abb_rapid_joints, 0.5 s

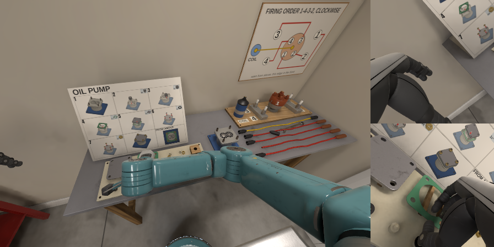R joints 59 1 -79 107 12 -112 86, 415 59 8, 0 0 -100, 100 -9 0, 9, tips 17 30 106, 18 64 107, 6 44 74. L joints 50 111 -45 134 77 -46 40, 398 410 151, 0 0 -100, -100 0 0, 96, tips 15 12 123, 21 -106 124, 4 -106 125. Torso joints 252. Base. Head -14 44. Camera 170 -20 480, 69 -18 -70, -25 -97 0
T_ROB_R: MoveAbsJ [59.1,0.6,-78.5,107.4,12.3,-112.2,86.3], vmax, fine, tool0;
T_ROB_R: g_MoveTo 8.5;
T_ROB_R: Set_thumb [17.3,30.2,106.2];
T_ROB_R: Set_index [17.9,64.0,107.4];
T_ROB_R: Set_middle [6.3,43.5,74.3];
T_ROB_L: MoveAbsJ [50.5,110.8,-44.8,133.7,76.6,-46.5,39.9], vmax, fine, tool0;
T_ROB_L: g_MoveTo 96.0;
T_ROB_L: Set_thumb [15.2,12.0,123.1];
T_ROB_L: Set_index [21.2,-105.7,124.2];
T_ROB_L: Set_middle [4.1,-106.2,125.3];
Set_torso [252.4];
Set_base [0.0,0.0,0.0];
Set_head [-14.2,44.4];

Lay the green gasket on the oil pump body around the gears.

T_ROB_R: MoveAbsJ [59.1,0.6,-78.5,107.4,12.3,-112.1,86.3], vmax, fine, tool0;
T_ROB_R: g_MoveTo 0.4;
T_ROB_R: Set_thumb [17.3,35.2,106.2];
T_ROB_R: Set_index [17.9,57.0,107.5];
T_ROB_R: Set_middle [6.2,43.9,74.0];
